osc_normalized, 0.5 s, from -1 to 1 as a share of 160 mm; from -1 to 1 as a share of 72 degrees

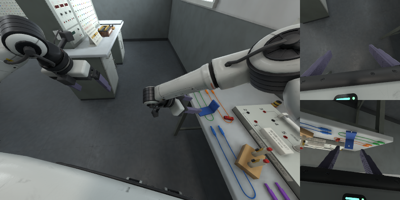R 504 -131 102, 42 -77 -49, 88 47 1, 70. L 429 342 189, 41 8 -91, 18 -98 0, 128. Base. Head 12 48. Camera 147 17 495, 65 14 -75, 21 -98 0

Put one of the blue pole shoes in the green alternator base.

[0.066, -0.134, -0.110, 0.006, 0.001, 0.000, -0.09, -0.001, 0.002, 0.003, 0.000, 0.000, 0.000, -1.00, 0.000, 0.000, 0.000, 0.000, 0.000]
